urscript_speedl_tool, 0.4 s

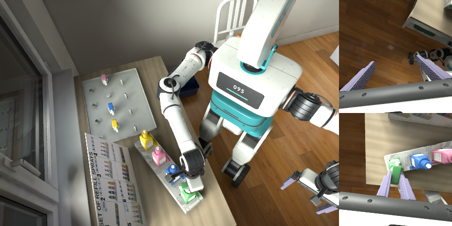R 61 945 283, 0 100 0, -28 0 96, 23. L 481 914 222, 0 100 0, -77 0 64, 128. Base. Camera 1168, -2 83 56, 100 2 0

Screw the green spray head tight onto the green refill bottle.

speedl(in_tool([-0.001, 0.000, 0.001, 0.00, 0.00, 2.11]), a=5) # right
rq_move(228) # right
speedl(in_tool([0.000, 0.000, 0.000, 0.00, 0.00, 0.00]), a=5) # left
rq_move(0) # left
set_base([0.000, 0.000, 0.000])
